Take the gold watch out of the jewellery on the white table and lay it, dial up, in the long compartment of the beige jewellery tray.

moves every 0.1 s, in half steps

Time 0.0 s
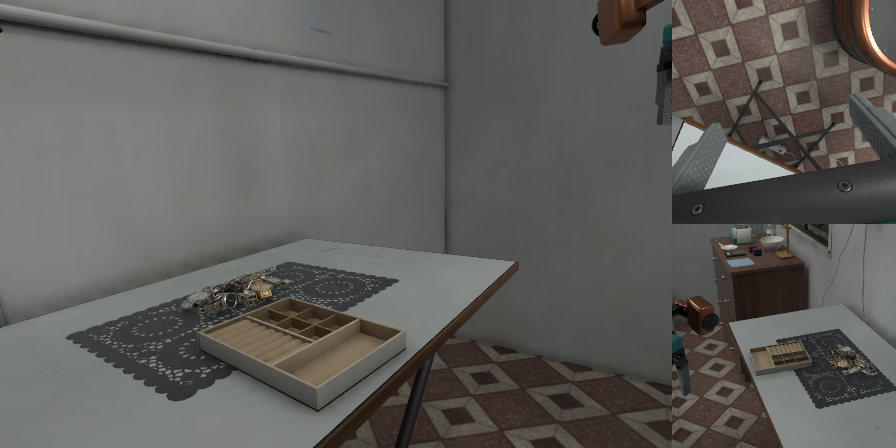C510 R625494386500600500514500401110

R503498499
R491500501499502502500
R474506506501504503494
R448514515502508505500
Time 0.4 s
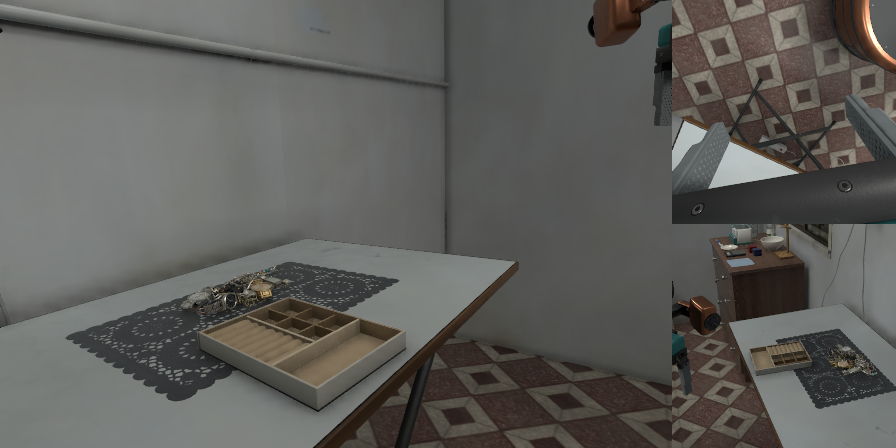C510 R623495387499600500512500401104

R425522523503512508496
R403528531502514510500
R386532535502518512494
R375534539504520512500
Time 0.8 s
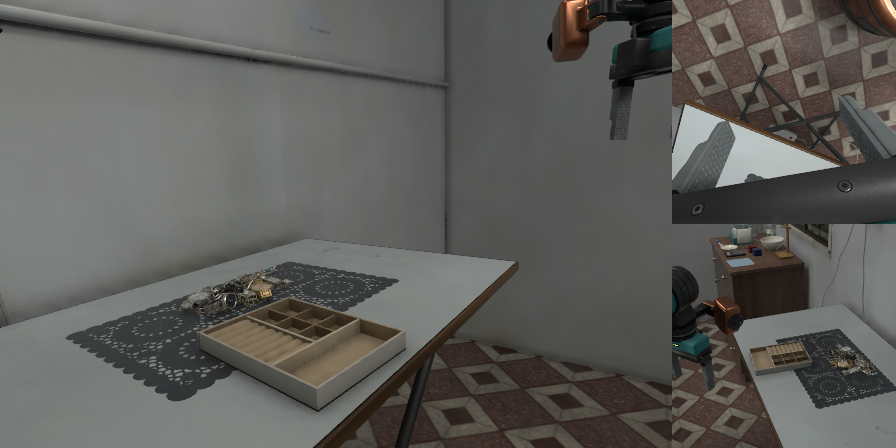C510 R606500392495600501504502400094

R371536539503520514496
R371536539505520515500
R371536539505520515495
R370536541505520515500
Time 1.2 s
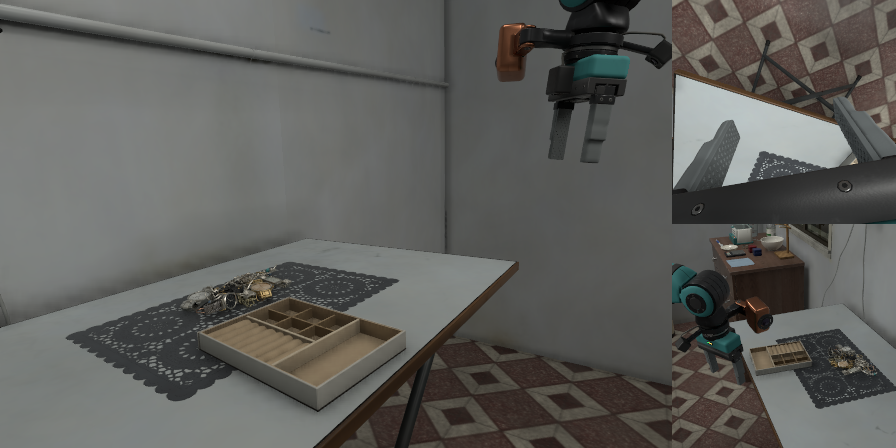C510 R585506399488599504492503400085

R368534541503520514495
R370536541503520514500
R370536541503520514495
R370536541505520515500
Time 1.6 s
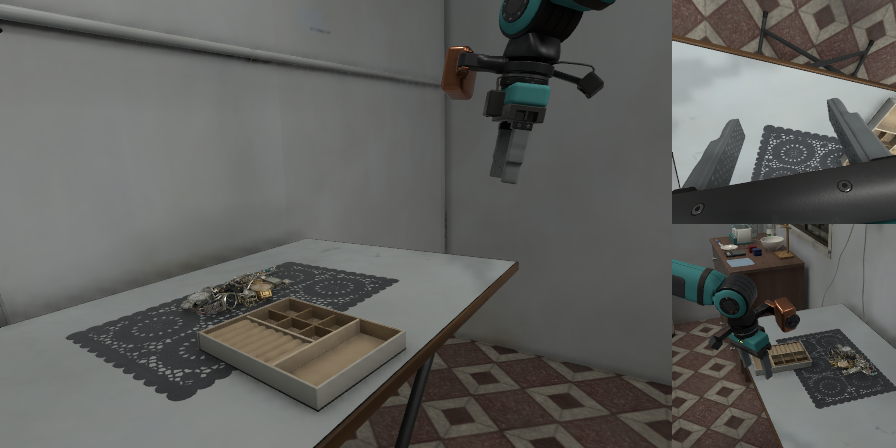C510 R563512405482598507480504402075

R370536541505520515496
R370534541505520515500
R370534541505520513495
R370534541505520513500
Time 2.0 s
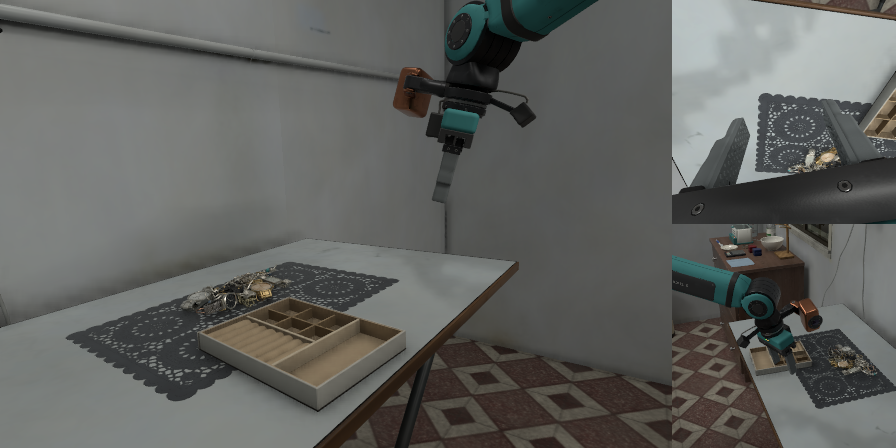C510 R542518412476596512469504405066

R370534541505520515495
R372534542503520514500
R372534542503520514495
R369534543505520515500
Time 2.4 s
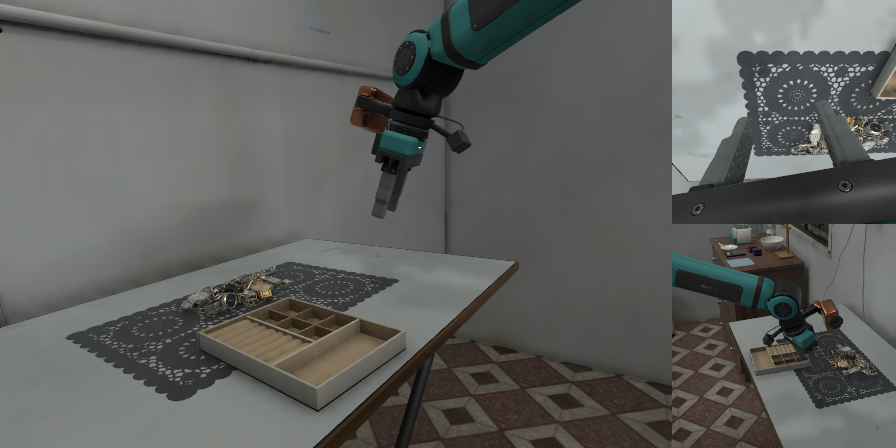C510 R520525419471594516458503409056

R369536543505520515496
R375534541505520515500
R382532540504520512500
R395526534504516512500
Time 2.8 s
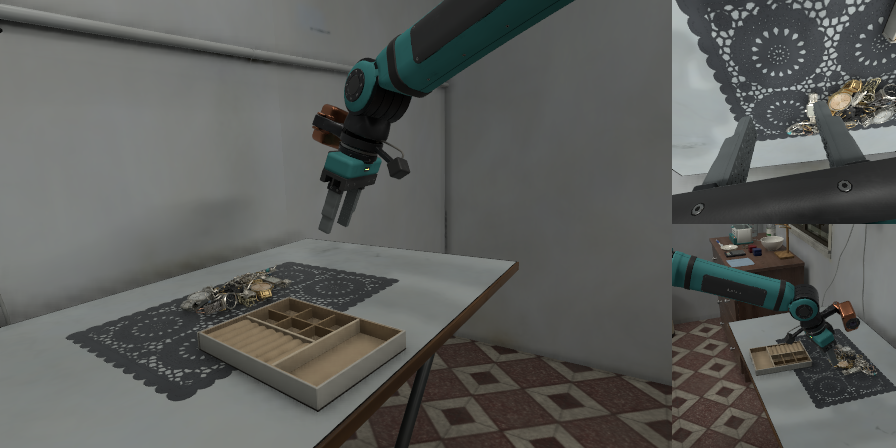C510 R499531426467592522448501415052

R414520529502514510500
R440514518503510508500
R470506509502506505497
hold
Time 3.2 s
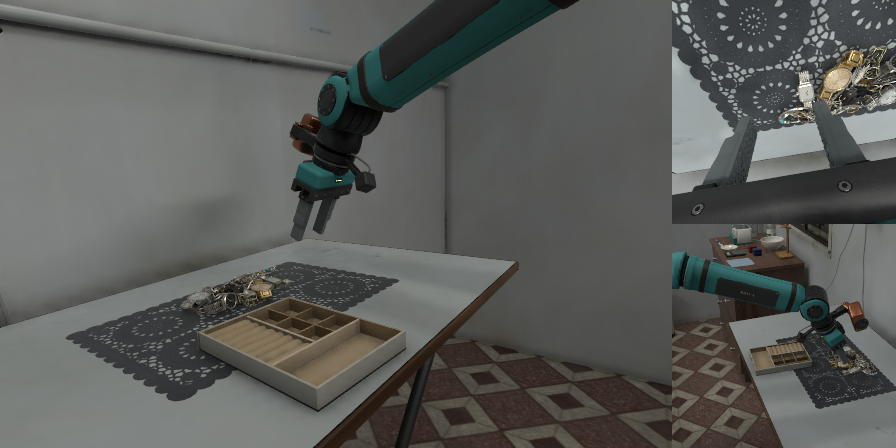C510 R489534429464590524443500418049

R500496500
hold
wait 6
R503494497
hold
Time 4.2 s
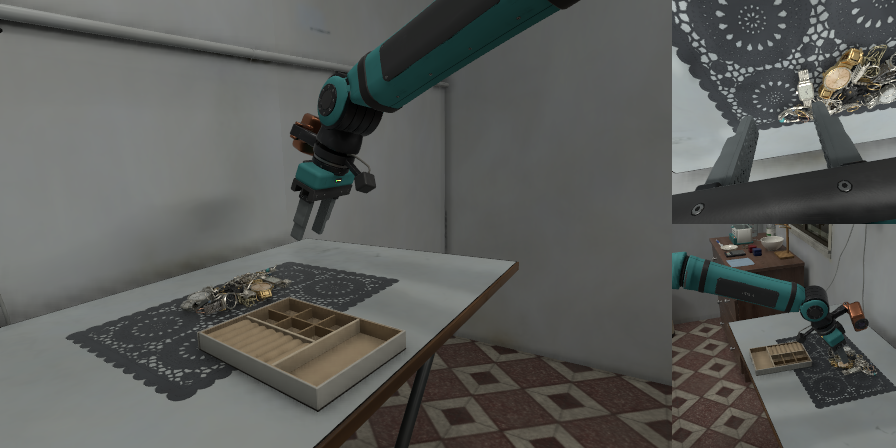C510 R489533429464590525443500418049

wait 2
R503496499
hold
R501496498500500500496
R493504497
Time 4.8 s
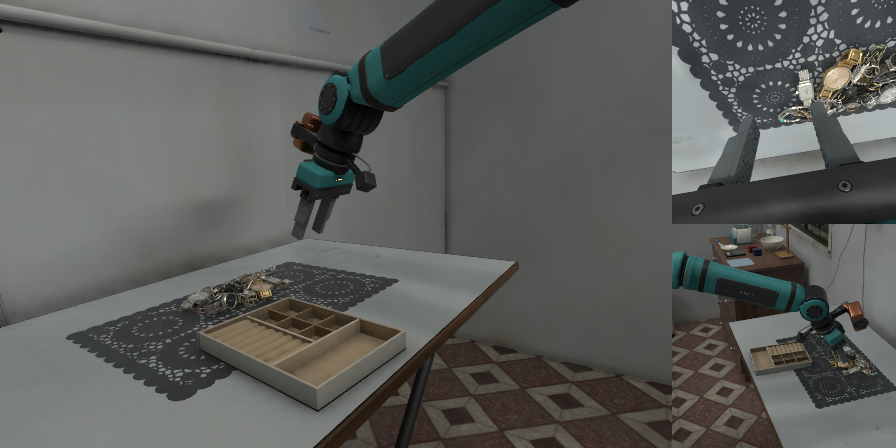C510 R490533429464590525443500418045

R480514496500500500487
R466530494
R455542494501502498494
R450550496
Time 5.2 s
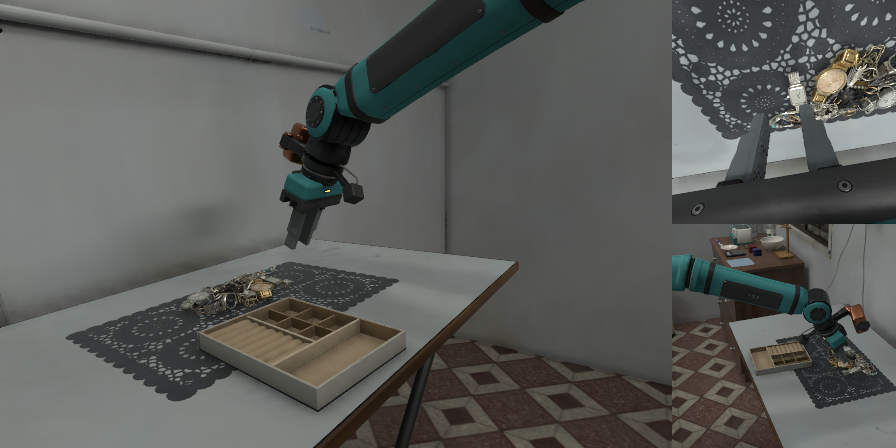C510 R485538428464590525443500418028

R451552499
R462548502
R472538504
R486522503
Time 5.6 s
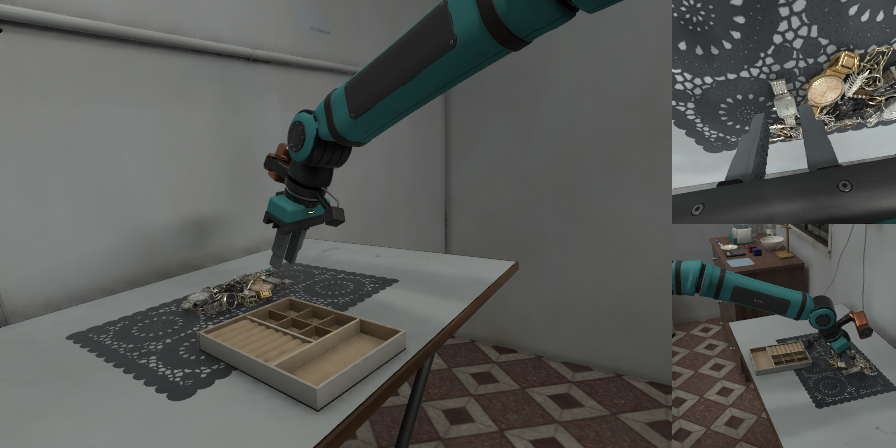C510 R478546429465590525442501418028

R495510502
hold
hold
R499506502
R497514503499502502500
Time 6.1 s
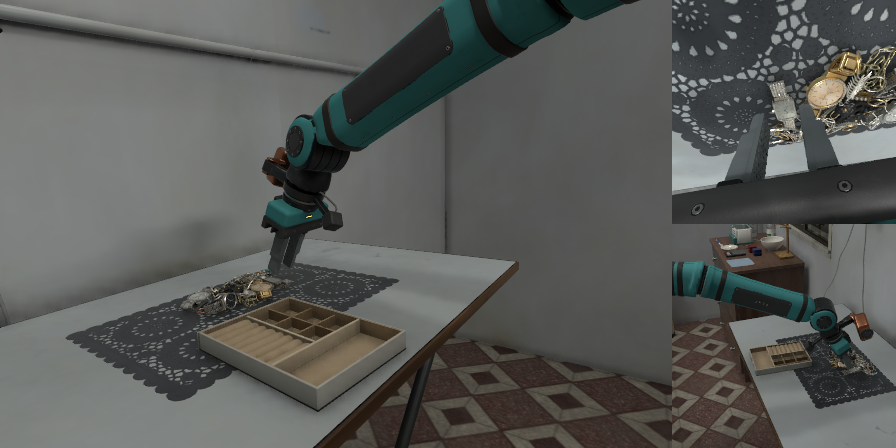C510 R477548429465590525443501418028

R493524506
R493526506
R493524506
R494520504
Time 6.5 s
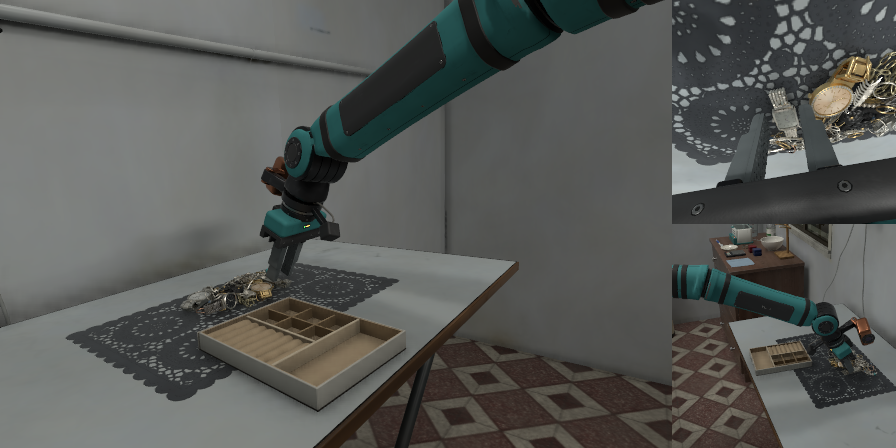C510 R476552430465590525442500419028

R495514502
R497508503
hold
hold
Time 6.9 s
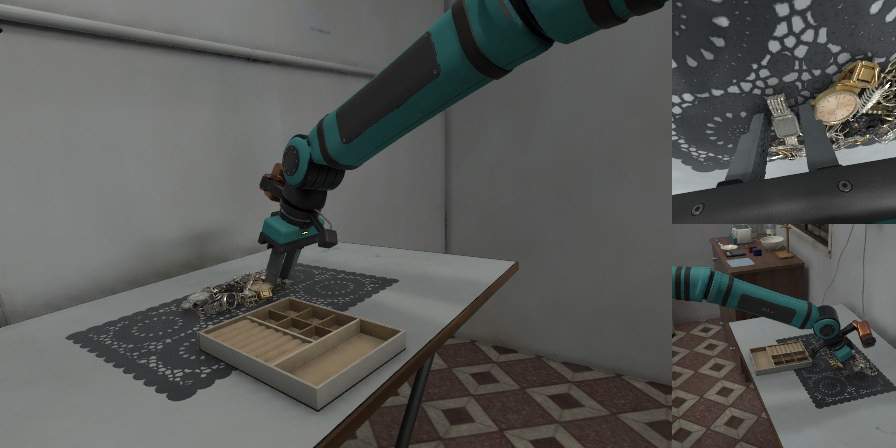C510 R474555431465590525442500419028

hold
R501496498500500500487
hold
hold
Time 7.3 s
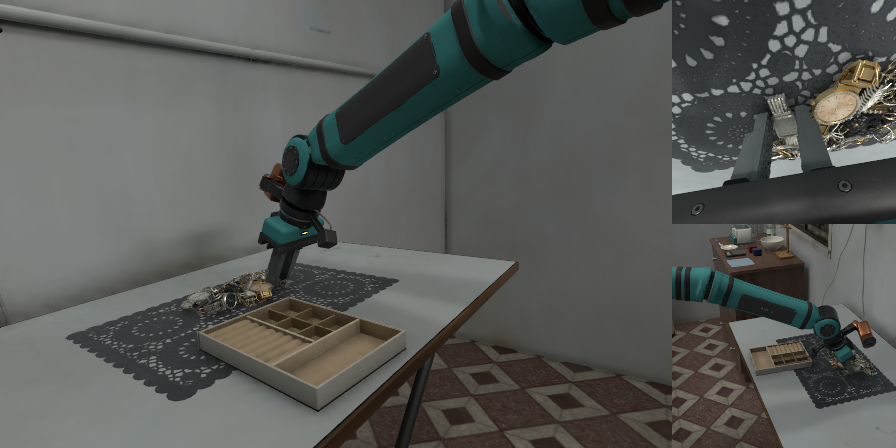C510 R474555431465590525442500419022

hold
R503496499500504500500
R503496497499512502500
R503496497500524500500
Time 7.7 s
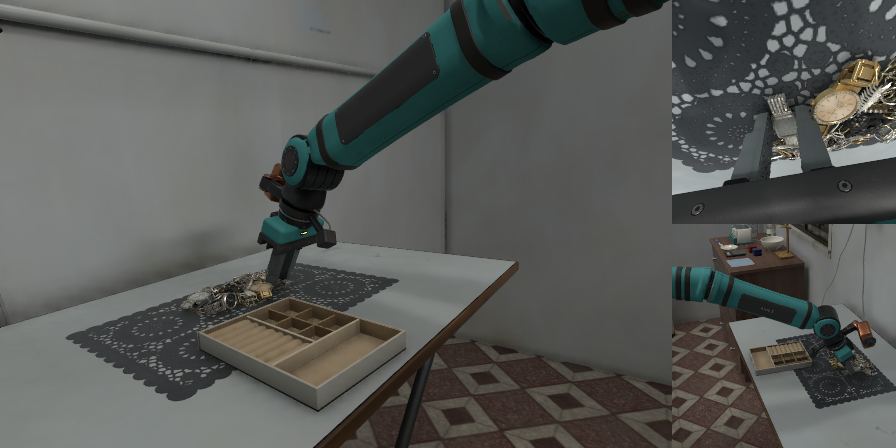C510 R474555431465590525440499420022

R503496497500536500500
R503496497502544501500
R503496497502546501500
R503496497502542501500
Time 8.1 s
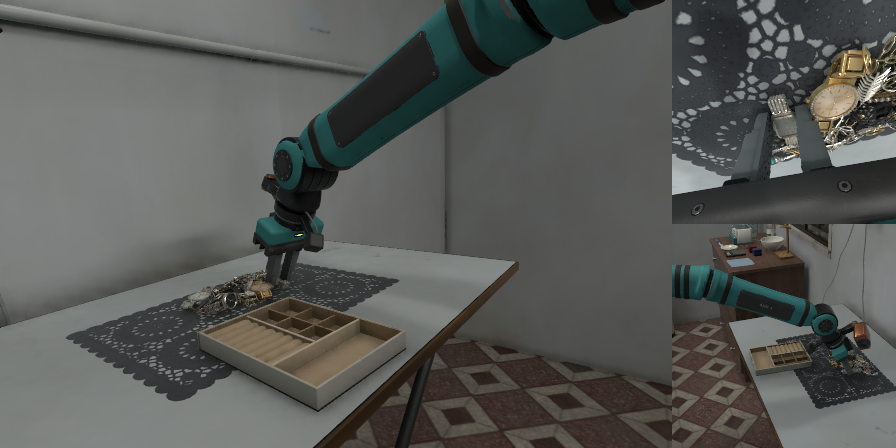C510 R475555431471590533424499435022

R503496499500532500500
R503496499500522500500
hold
R503496499500504500510
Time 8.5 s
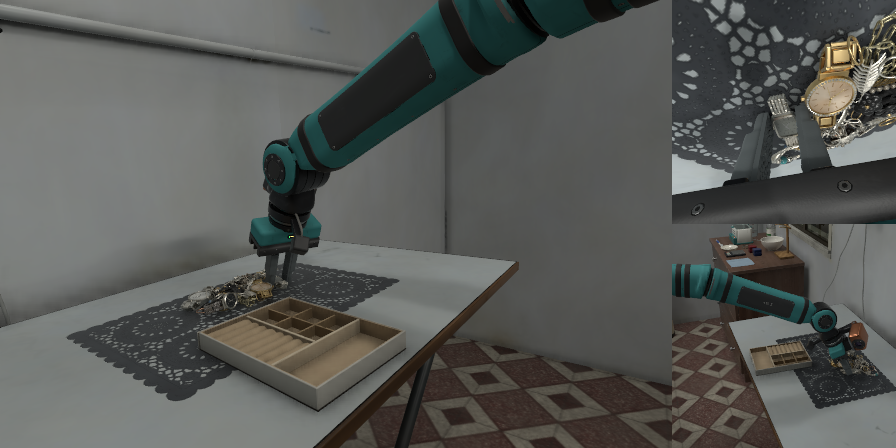C510 R475555431476590537415499447022

R501496498500500500504
R504488495
R506472490
R508454482499500502500
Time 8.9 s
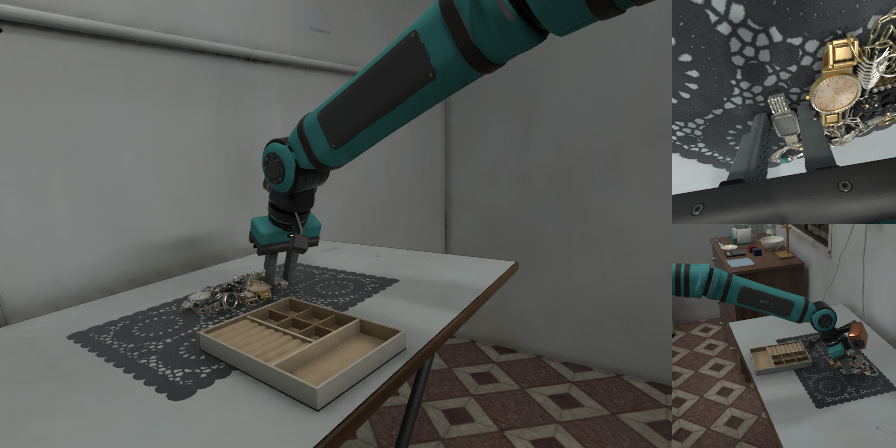C510 R475555431477590537415499448026

R503442477496502505500
R495448476489504511505
R486462481481508520500
R478476484476510527504
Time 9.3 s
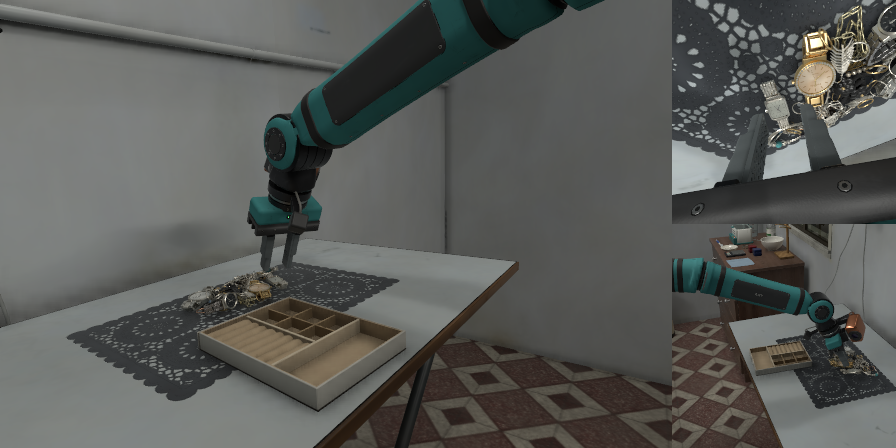C510 R475547427474590534414495449031

R474486489472510532500
R472490490472510532503
R473492493472508530500
R474494494477508525500
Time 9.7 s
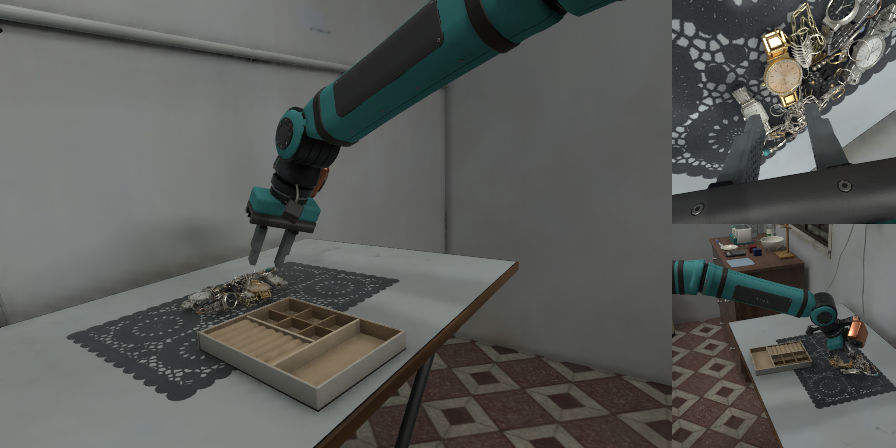C510 R470545425459589520414470458037

R481494494483506519500
R486496496488504512500
hold
hold
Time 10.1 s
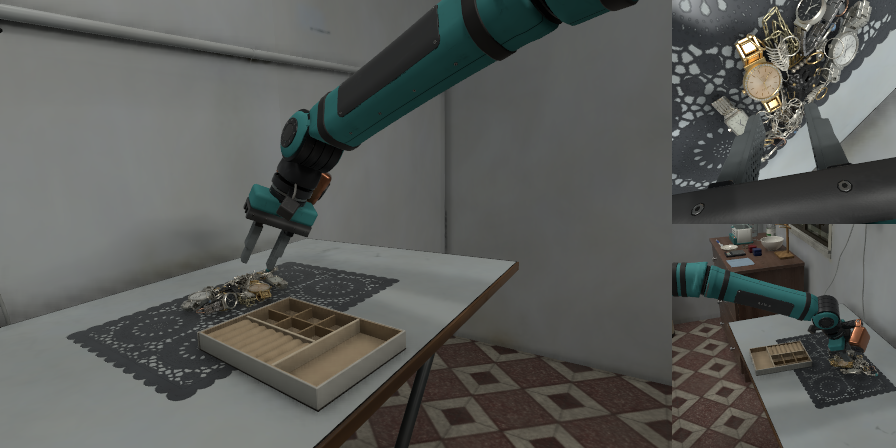C510 R467544425452587514416460463037

R503496499499500502500
hold
hold
R496506498
